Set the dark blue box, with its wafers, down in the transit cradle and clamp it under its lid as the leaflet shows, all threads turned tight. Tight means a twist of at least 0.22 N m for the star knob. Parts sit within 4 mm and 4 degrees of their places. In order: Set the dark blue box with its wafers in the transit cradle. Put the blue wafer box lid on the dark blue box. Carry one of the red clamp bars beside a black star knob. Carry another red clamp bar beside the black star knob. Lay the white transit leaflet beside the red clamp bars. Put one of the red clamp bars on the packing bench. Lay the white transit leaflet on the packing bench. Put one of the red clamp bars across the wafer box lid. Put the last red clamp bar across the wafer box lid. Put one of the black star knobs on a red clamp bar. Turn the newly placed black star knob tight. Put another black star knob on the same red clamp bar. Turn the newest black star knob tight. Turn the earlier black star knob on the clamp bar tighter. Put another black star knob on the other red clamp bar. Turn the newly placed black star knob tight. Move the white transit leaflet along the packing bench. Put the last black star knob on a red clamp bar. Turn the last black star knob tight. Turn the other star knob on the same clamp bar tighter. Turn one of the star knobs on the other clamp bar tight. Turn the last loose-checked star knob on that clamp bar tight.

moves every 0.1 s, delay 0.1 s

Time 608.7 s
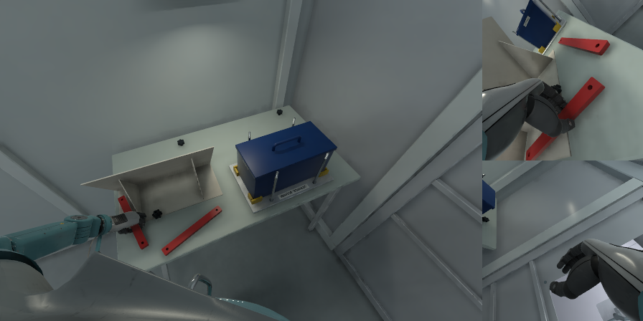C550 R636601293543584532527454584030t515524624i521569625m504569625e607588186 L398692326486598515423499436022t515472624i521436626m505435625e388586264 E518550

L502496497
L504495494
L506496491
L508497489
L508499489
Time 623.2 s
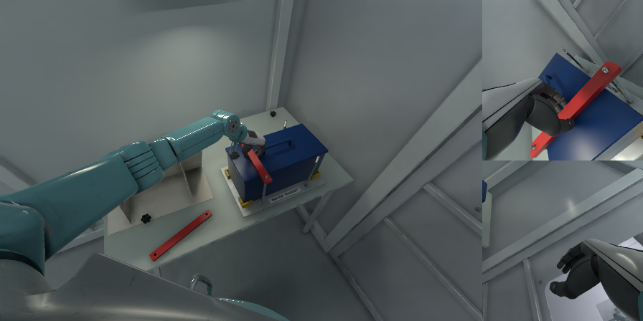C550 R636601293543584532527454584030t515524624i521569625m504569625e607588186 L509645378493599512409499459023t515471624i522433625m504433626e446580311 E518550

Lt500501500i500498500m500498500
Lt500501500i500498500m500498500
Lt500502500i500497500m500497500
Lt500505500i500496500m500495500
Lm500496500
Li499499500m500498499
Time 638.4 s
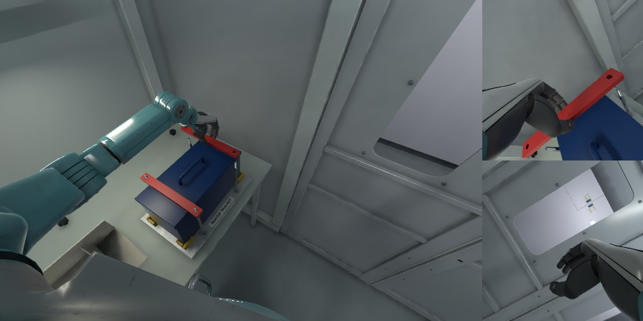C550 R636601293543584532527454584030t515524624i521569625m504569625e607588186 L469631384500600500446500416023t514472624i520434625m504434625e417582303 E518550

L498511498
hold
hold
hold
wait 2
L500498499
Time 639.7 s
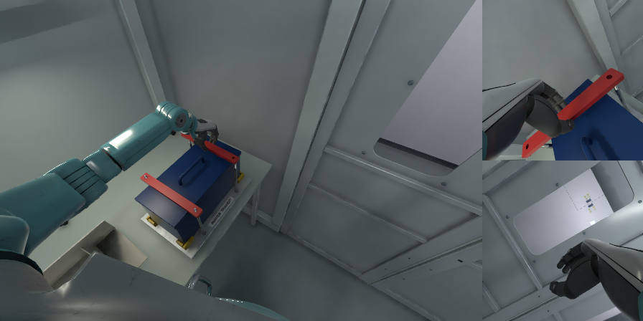C550 R636601293543584532527454584030t515524624i521569625m504569625e607588186 L469637382500600500446500416023t514472624i520434625m504434625e418584301 E518550

L504504499500499500500
L503502499t502487497m500506498
hold
L500500500
hold
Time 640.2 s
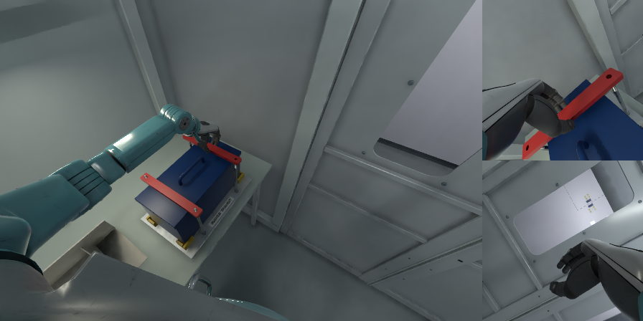C550 R636601293543584532527454584030t515524624i521569625m504569625e607588186 L470639382500600500447500415023t515473624i520435625m504434625e419585301 E518550

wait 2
L500499500499501499500
L500500501
L500500502499502499500
hold
L500500501t500486497m501504499
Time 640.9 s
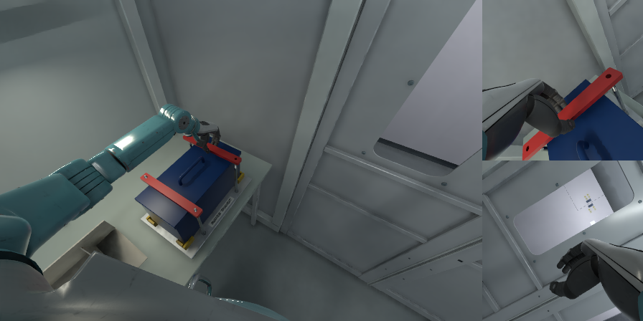C550 R636601293543584532527454584030t515524624i521569625m504569625e607588186 L470639383501600499446500416023t515473624i520435625m504434625e420585302 E518550

hold
hold
hold
L500499499500500501500
L501499499500500502500
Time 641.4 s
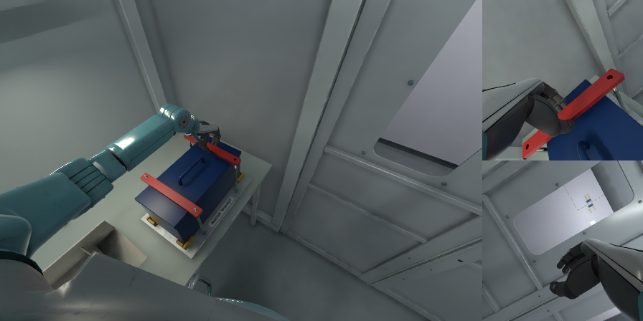C550 R636601293543584532527454584030t515524624i521569625m504569625e607588186 L470639383501600499446500416023t515473624i520435625m505434625e420585302 E518550

hold
L501499500501500501500
hold
hold
hold
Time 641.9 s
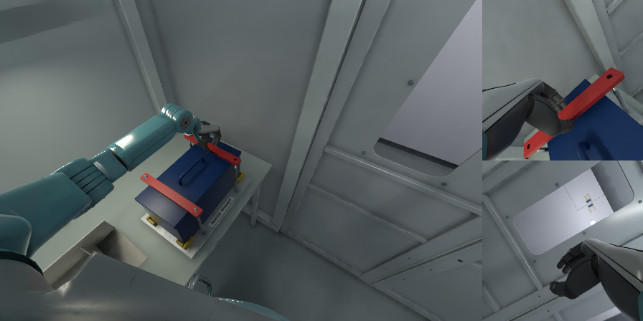C550 R636601293543584532527454584030t515524624i521569625m504569625e607588186 L471639383499600500445499416023t515473624i520435625m505434625e420585302 E518550

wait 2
L500500499
L500503499
L500505500
L500507500
L500509500t502485496i500508498m500505498
L500512500
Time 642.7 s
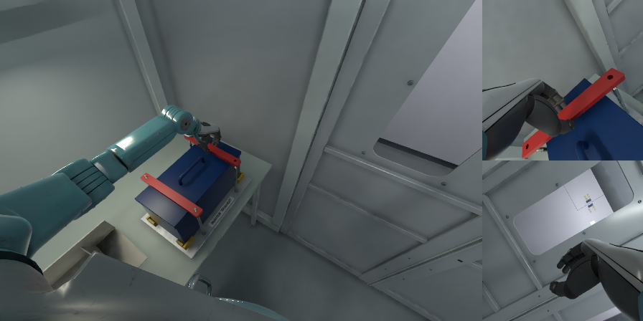C550 R636601293543584532527454584030t515524624i521569625m504569625e607588187 L471640383499600500446500416023t514473625i520435625m505434625e420585302 E518550

L500515499499500501500
L500515499
L500512499t502485496i500508498m500505499
hold
L500500500
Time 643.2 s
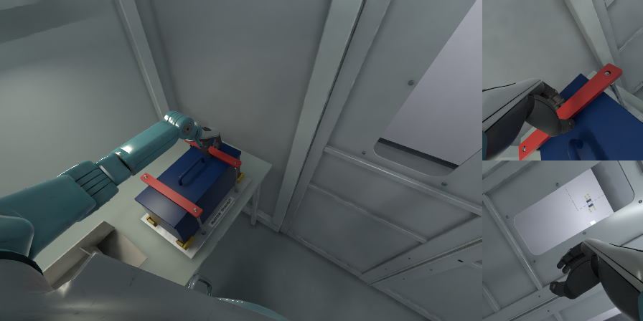C550 R636601293543584532527454584030t515524624i521569625m504569625e607588186 L470646382499600499446499416021t515472624i520436625m505435624e422586301 E518550

hold
hold
L500499500
L499499500
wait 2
L500500500
L500502500
L500504500
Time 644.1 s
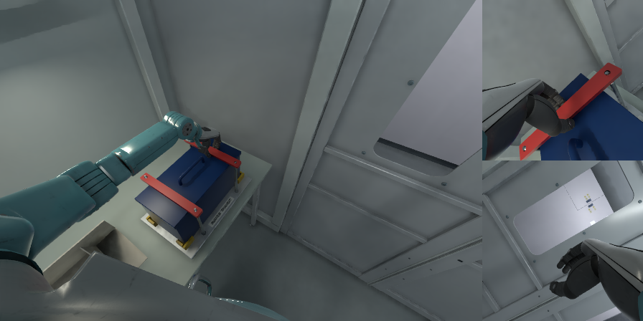C550 R636601293543584532527454584030t515524624i521569625m504569625e607588186 L470646383499600499446499416021t516471624i521436625m505435625e422586301 E518550

L500505500
L499507499
L499509499
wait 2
L499504499
L499500499
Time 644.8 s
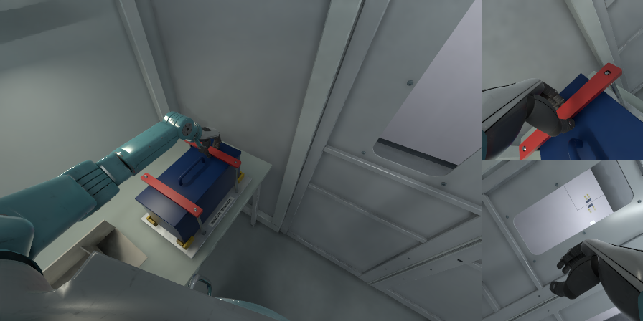C550 R636601293543584532527454584030t515524624i521569625m504569625e607588187 L470646383499600499446499416021t516472624i521436625m505435625e422586302 E518550

L499499499
hold
L499500499t500486496
L499502499
L500504499
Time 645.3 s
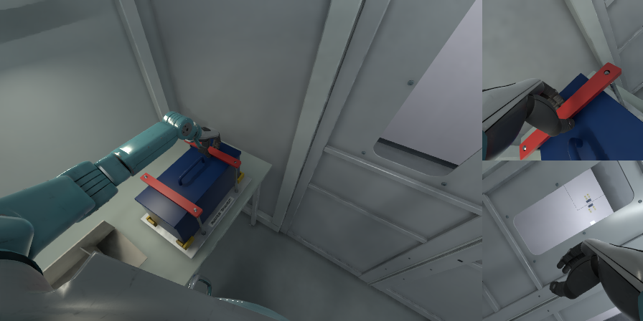C550 R636601293543584532527454584030t515524624i521569625m504569625e607588186 L470646382499600500446499416021t515471624i521436625m505435625e422586301 E518550

L499505499
L499507499
L499508499
L499509499
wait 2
L499504499
L499500498500500500500
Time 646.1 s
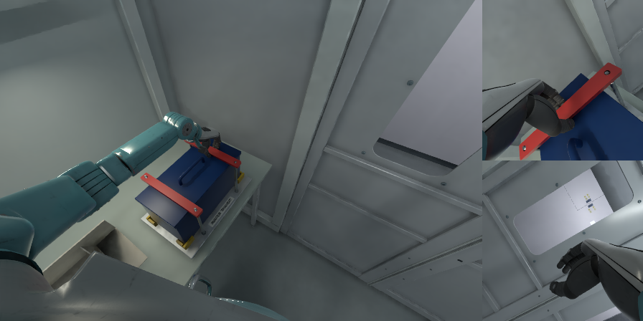C550 R636601293543584532527454584030t515524624i521569625m504569625e607588187 L470646383499600500446499416021t515471624i521436625m505435625e422586302 E518550

L499499498
hold
L499500499
L499502500
L499504500
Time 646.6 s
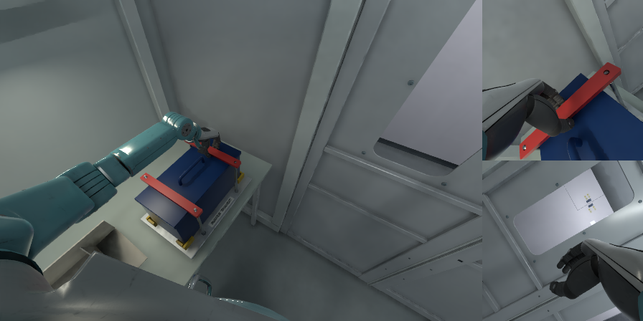C550 R636601293543584532527454584030t515524624i521569625m504569625e607588186 L470646382499600500446499416021t515470624i521435625m505435625e421587301 E518550

L499505499
L499507499
L499508499
L499509499
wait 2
L499506499
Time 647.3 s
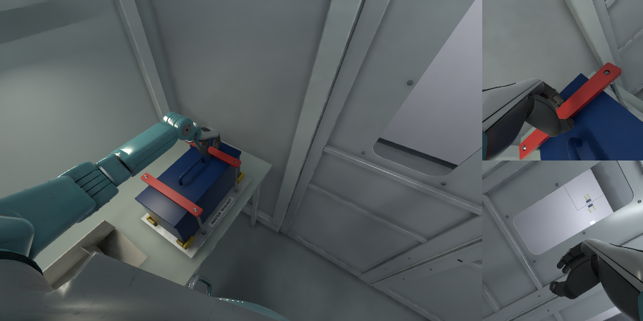C550 R636601293543584532527454584030t515524624i521569625m504569625e607588187 L470646383500600500446500416020t515471624i521436625m505435625e422587302 E518550

L499503499
L499499499
L499496499
L499492499
L500489499
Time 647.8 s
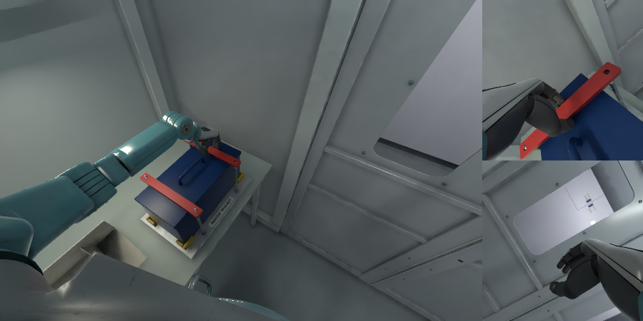C550 R636601293543584532527454584030t515524624i521569625m504569625e607588186 L470645382499600499446499416020t515470624i521436625m505435625e421586301 E518550

L500489500
L501490501m500507498
L501490500
L500489500
L500489500
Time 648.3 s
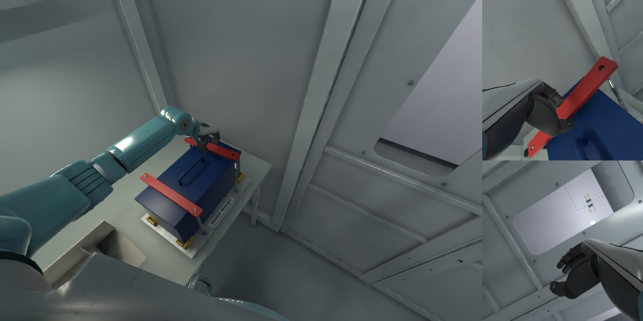C550 R636600293543584532527454584030t515524624i521569625m504569625e607588186 L470640382499600499446498416020t514470624i521436625m504434626e419585301 E518550

L501487501
L501485501
L501484501t502485496m500506497
hold
Lt502481495i500511497
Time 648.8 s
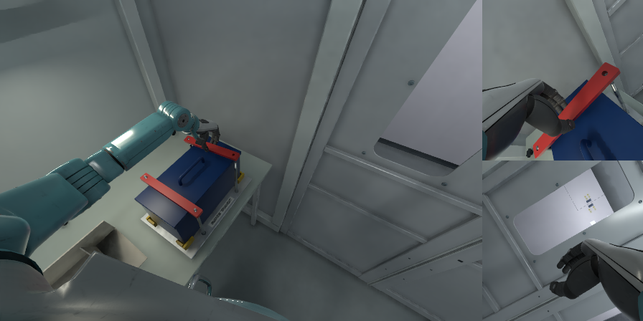C550 R636600293543584532527454584030t515524624i521569625m504569625e607588187 L470635383500600501446500416006t516461622i521442623m504439624e418584302 E518550

Lt501494498m500503499
Li500503500
Lt499508504i500497503m500501502
Lt499507504i500498502m500501502
L500502499t499504504i500500502m500502502
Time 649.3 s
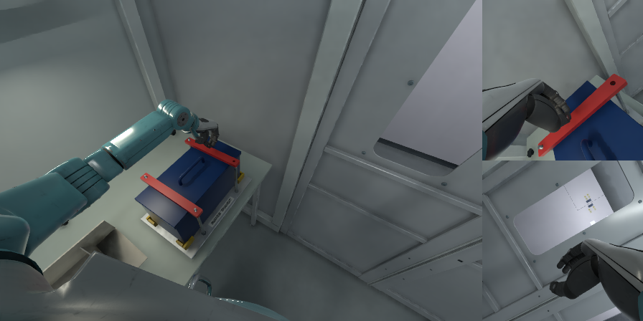C550 R636601293543584532527454584030t515524624i521569625m504569625e607588186 L470636382499600500446499416005t516462623i521442625m504441625e418584302 E518550

Lt499498501i500504500m500504500
Lt500495500i500505500m500505500
Lt500495500i500506500m500505500
L502500498500500499500t500507500i500494500m500494500
L506499496499501498500t500514500i500487500m500487500
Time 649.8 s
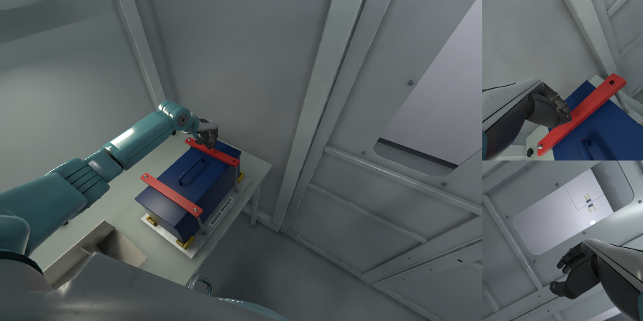C550 R636601293543584532527454584030t515524624i521569625m504569625e607588186 L470636382499600500446499416000t515459625i521447626m504446625e418584302 E518550

L509499494498501497500t500519500i500482500m500486500
L510498493498501497500t500516500i500484500m500486500
L511499492498501497500m500490500
L511499492498501496500m500494500
L511499492498501496500
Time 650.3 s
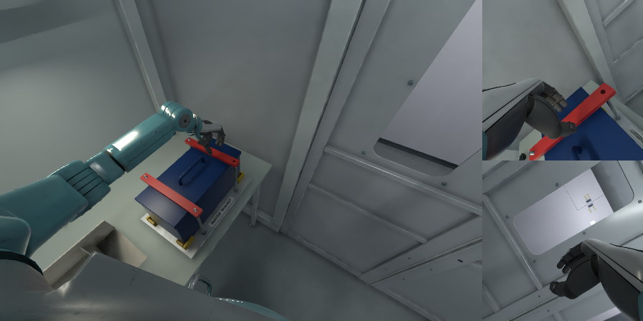C550 R636601293543584532527454584030t515524624i521569625m504569625e607588186 L475635378504600497444500417038t515480625i521427626m504427625e419585301 E518550

L510499493498501497500
L507499494499501498500
L503500497
hold
hold
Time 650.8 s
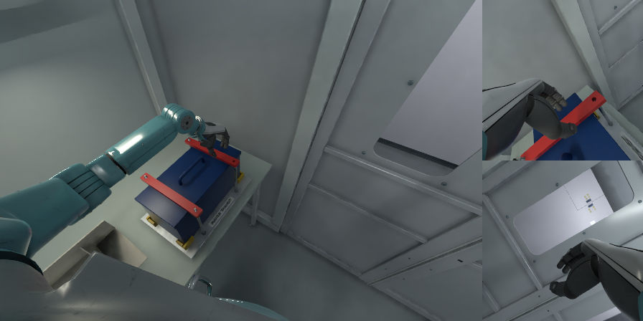C550 R636601293543584532527454584030t515524624i521569625m504569625e607588186 L479635376508599495443500418040t515480625i521426626m504426625e419586300 E518550

L500502500
L500506500
L500510500
L500512500
L500512500
L500511500
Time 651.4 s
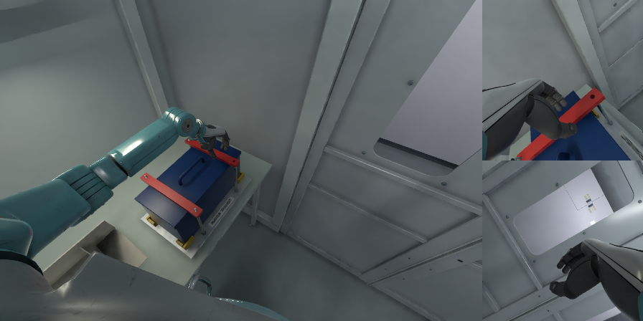C550 R636601293543584532527454584030t515524624i521569625m504569625e607588186 L479639376508599495443500418040t515480625i521426626m504426625e420588299 E518550

L501507500
hold
L500501500
Lt500495500i500503500m500503500
Lt500493500i500506500m500505500
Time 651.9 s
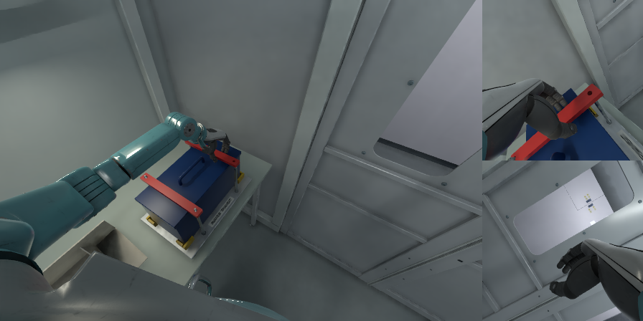C550 R636601293543584532527454584030t515524624i521569625m504569625e607588186 L479642376508599495443500418039t515480625i521426626m504426625e421588299 E518550

Lt500493500m500505500
Lt500494500i500506500m500505500
Lt500495500i500506500m500505500
Lt500500499i500506500m500505500
Lt500498499i500502499m500500499
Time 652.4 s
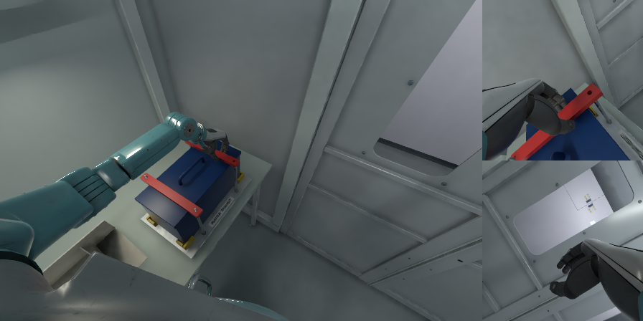C550 R636601293543584532527454584030t515524624i521569625m504569625e607588186 L479642376508599495443500418025t515473625i521433626m504433626e421588299 E518550

Lt501490497i500505498m500501499
Lt502482495i500508497m500503498
Lt502479494i500511497m500506498
Li499512497
Lt501482495
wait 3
L500499500
L500498501
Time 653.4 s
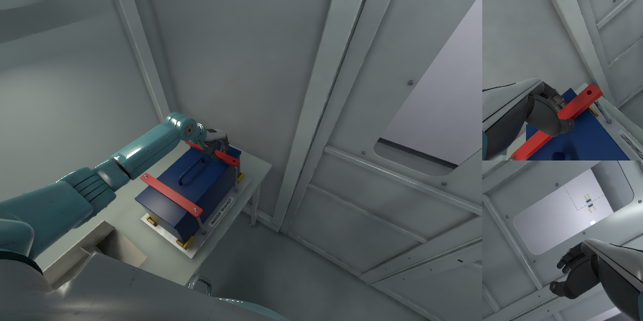C550 R636601293543584532527454584030t515524624i521569625m504569625e607588186 L479642376509599495443500418023t515472624i521434626m504433625e421588299 E518550

L500498502
hold
hold
hold
L500499500499499500500
L501499501499499499500
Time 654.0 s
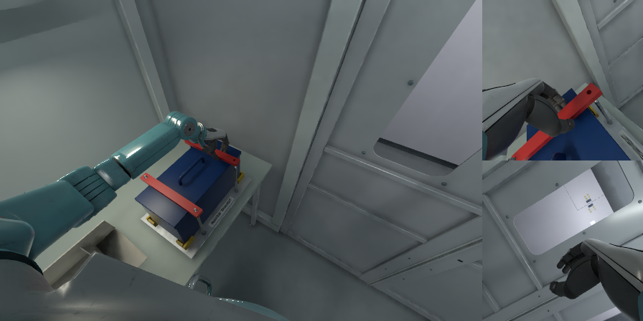C550 R636601293543584532527454584030t515524624i521569625m504569625e607588186 L479642376509599494443500418023t515472624i520434626m504433625e421588299 E518550

L501499502500498499500
L502499502
L501499501500499500500
hold
hold
L501500500
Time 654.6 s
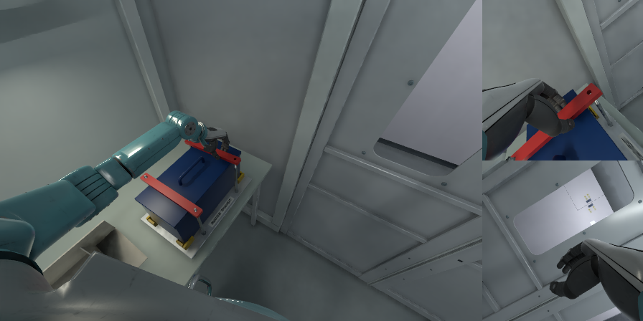C550 R636601293543584532527454584030t515524624i521569625m504569625e607588186 L479641377510599494445500416023t515472624i520434626m504433625e422588300 E518550

L501500500500499501500
L501501500501499502500
L501502500
L501503500501500502500
L501502500501500502500
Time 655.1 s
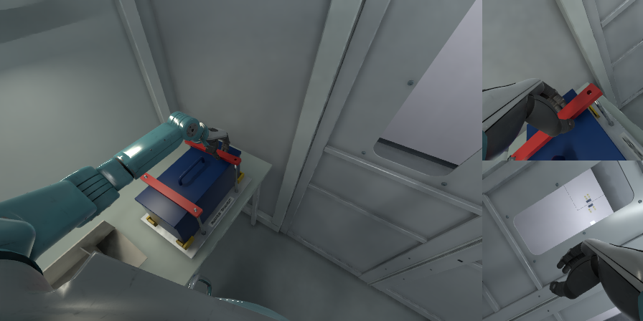C550 R636601293543584532527454584030t515524624i521569625m504569625e607588186 L480642377507600495446500416023t515472624i520434626m504434625e423588300 E518550

hold
hold
L500500500500501499500
L499499500499501498500
L499498500
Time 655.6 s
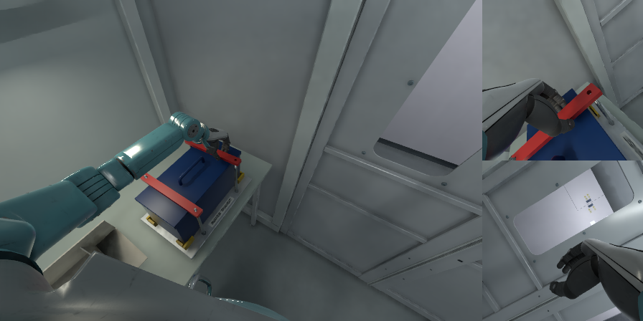C550 R636601293543584532527454584030t515524624i521569625m504569625e607588186 L480642377508600495446500416023t515472624i520434626m504434625e422588300 E518550

L500498500
L500500499501500501500
L501502499
L501502499501500502500
L501502500501500502500
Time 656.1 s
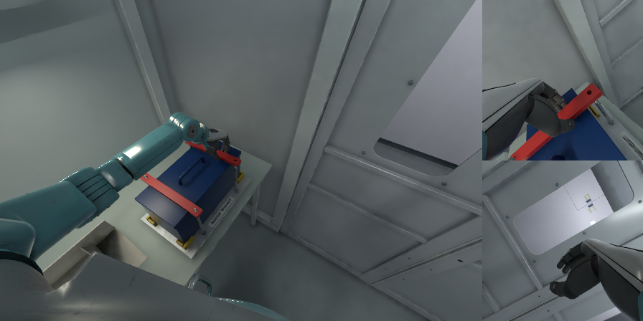C550 R636601293543584532527454584030t515524624i521569625m504569625e607588186 L480643377507600496446500416023t515472624i520434626m504434625e422588299 E518550

hold
hold
hold
L500502499501500501500
L501504499502500503500
L501505499502500504500
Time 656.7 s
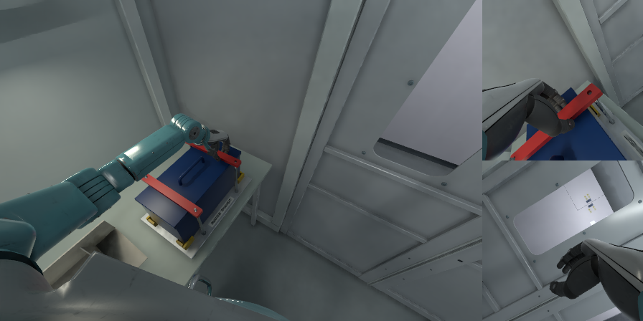C550 R636601293543584532527454584030t515524624i521569625m504569625e607588186 L480644376503600498446500416023t515472624i520434626m504434625e423589299 E518550

L501504500502500503500
L501504499502500503500
L501504499502500503500
hold
hold
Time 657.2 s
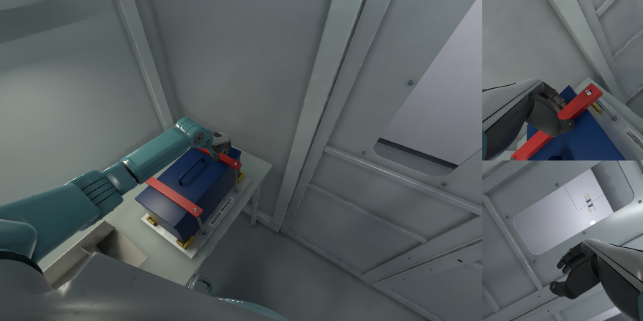C550 R636601293543584532527454584030t515524624i521569625m504569625e607588186 L480646377499600501446500416023t515472624i520434626m504434625e424590299 E518550

hold
Lt500491498i500506498m500503499
Lt500499500i500500501m500500501
Lt500501500i500499500m500499500
Lt500501500i500498500m500498500
Lt500501499i500497499m500497499
Lt500502500i500497500m500497500
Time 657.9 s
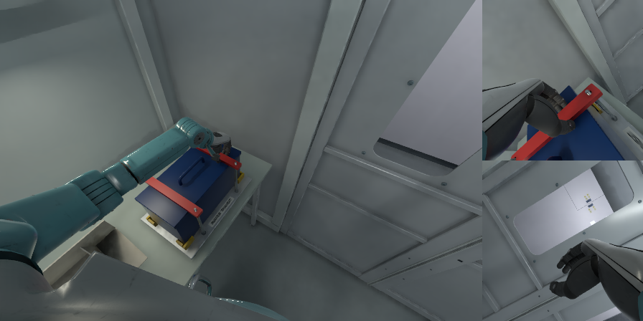C550 R636601293543584532527454584030t515524624i521569625m504569625e607588186 L480646377499600501446500416027t515474624i520433626m504432625e424590299 E518550

Lt500504500i500495500m500497500
Lt500505500i500495500m500499500
Li500495500
L499502500t501504500i500496501
L499499500t501507500i500493500m500496500
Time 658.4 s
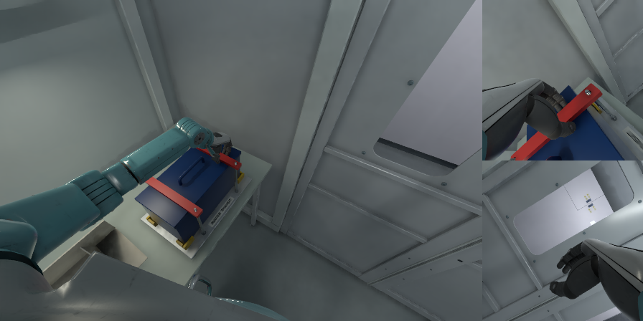C550 R636601293543584532527454584030t515524624i521569625m504569625e607588186 L480646376499600501446500416034t515478624i520428625m504429625e424590299 E518550

L499494500
L500486500t500502500
L500479500t500499500i501501500
L500478500i501503500
L500481500
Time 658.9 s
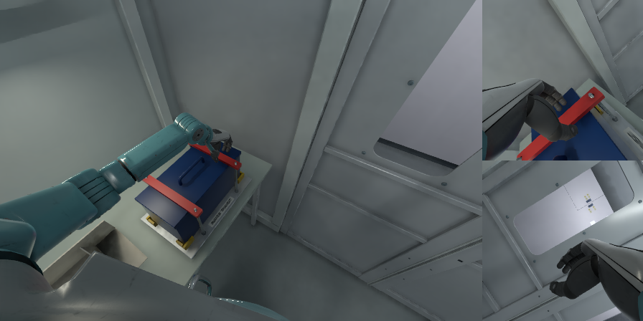C550 R636601293543584532527454584030t515524624i521569625m504569625e607588186 L480639376498600501446500416044t515482624i521423625m504425625e422588299 E518550

L500487500
L500494501
hold
hold
hold
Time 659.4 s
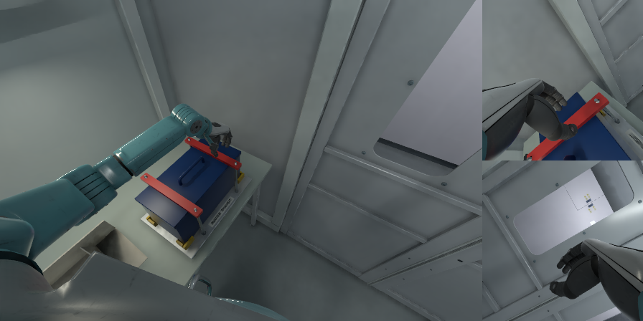C550 R636601293543584532527454584030t515524624i521569625m504569625e607588186 L480635376499600501446500416042t516482624i521425625m504425625e421587300 E518550

L497490499t500503500i500497500m500496500
L492480498
L483472497500498500500
L477470496500497500500
L473469495500497500500
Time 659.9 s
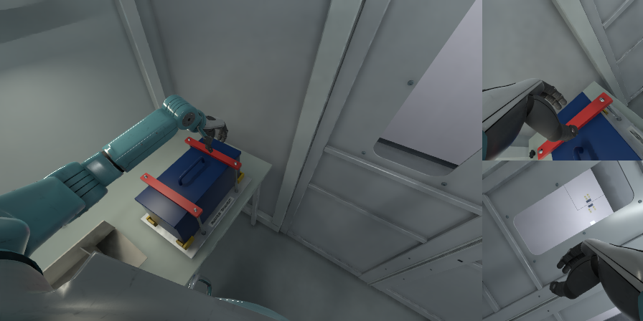C550 R636601293543584532527454584030t515524624i521569625m504569625e607588186 L475626375498600501447500415048t515484624i521422625m504422625e417585300 E518550

L470469495500495499500
L464470495500490499500
L458470494500486499500
L455471494500484499500
L453473494500484498500
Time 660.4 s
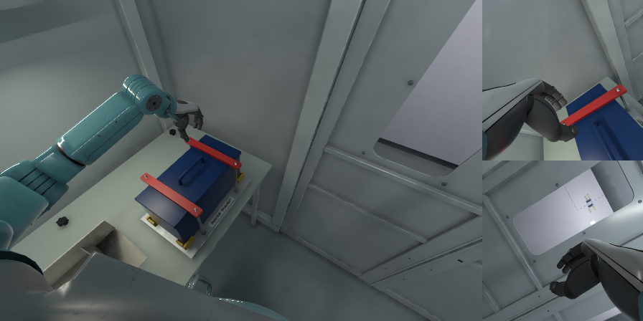C550 R636601293543584532527454584030t515524624i521569625m504569625e607588186 L454608372500600502465502406048t515485624i521422625m504421625e400578295 E518550

L452476494500484498500
L451478494500485499500e469477483
L450480495500485499500
L449482495500484498500
L448485494500484498500
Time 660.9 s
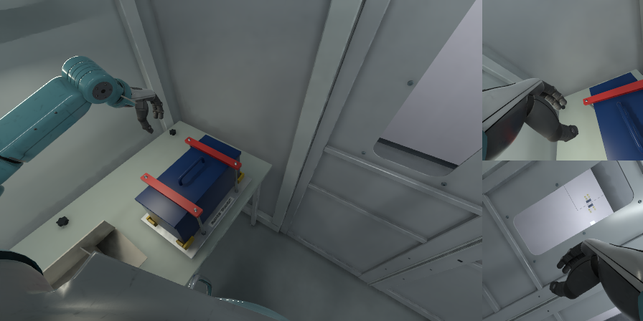C550 R636601293543584532527454584030t515524624i521569625m504569625e607588186 L431598369502600503490504401048t515485624i521422625m504421625e387569287 E518550

L448486494500485499500
L450488495500486499500
L454490496500487499500
L461493497500489500500
L465495497500490500500
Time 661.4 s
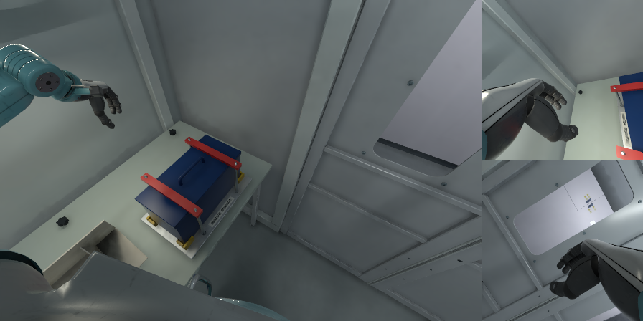C550 R636601293543584532527454584030t515524624i521569625m504569625e607588186 L405591366505600505516504401048t515485624i521422625m504421625e376557275 E518550

L468497497500491500500
L468497497500491500500
L469497498500491499500
L471497498500491499500
L481498498
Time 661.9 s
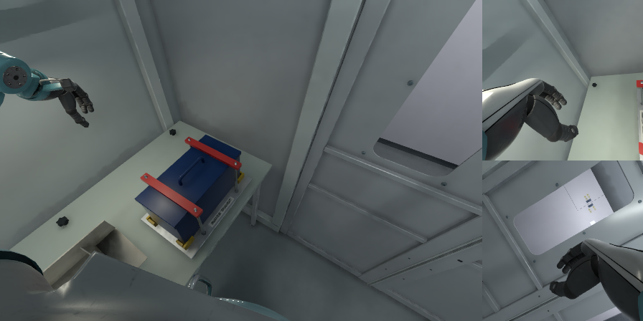C550 R636601293543584532527454584030t515524624i521569625m504569625e607588186 L388589364506600506532504405048t515485624i521422625m504421625e375561270 E518550

hold
hold
hold
hold
B501500499
B508501491
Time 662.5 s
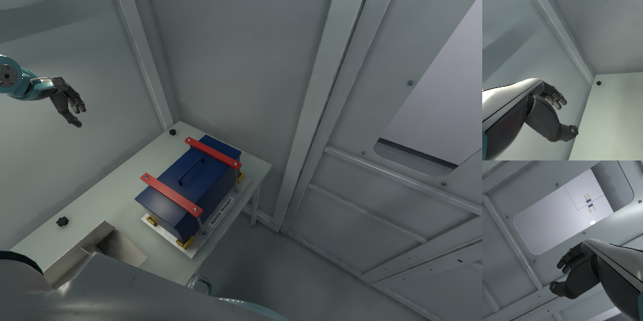C550 R636601293543584532527454584030t515524624i521569625m504569625e607588186 L385589364505600506535504406048t515485624i521422625m504421625e375562270 E518550

B521502477
L501502503 B536503462
B548503450
B555503441
B558502437
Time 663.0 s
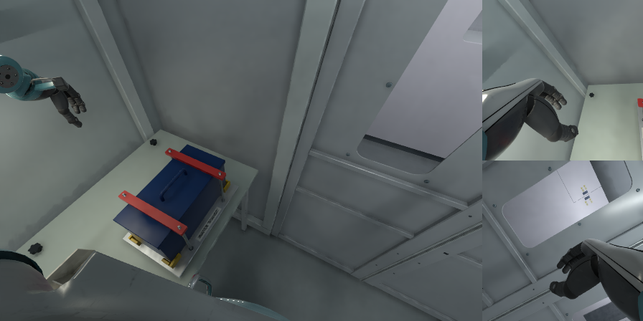C550 R636600293543584532527454584030t515524624i521569625m504569625e607588186 L385589364505600506535504406048t515485624i521422625m504421625e375562270 E518550

B556502439
B550503446
B540503457
B527502471
B512501486
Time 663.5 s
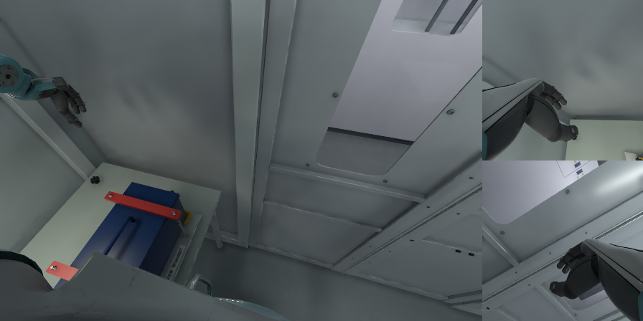C550 R636601293543585532527454584030t515524624i521569625m504569625e607588185 L385590364505600505535503406048t515485624i521422625m504421625e375562269 E518550

hold
hold
hold
hold
hold
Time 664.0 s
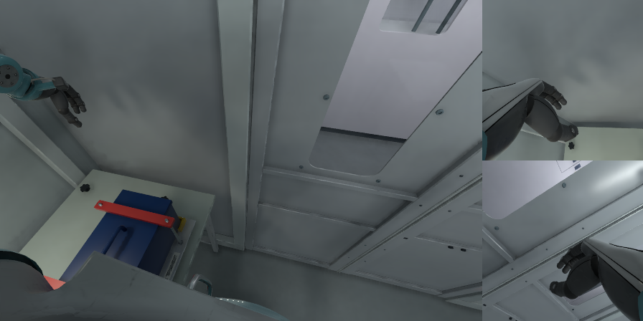C550 R636601293543584532527454584030t515524624i521569625m504569625e607588187 L385589364505600506535504406048t515485624i521422625m504421625e375562270 E518550

hold
hold
R500501500 L500501500
R500504501e498507501 L500504501e502508501
R500510500e496514502 L500510500e504517502
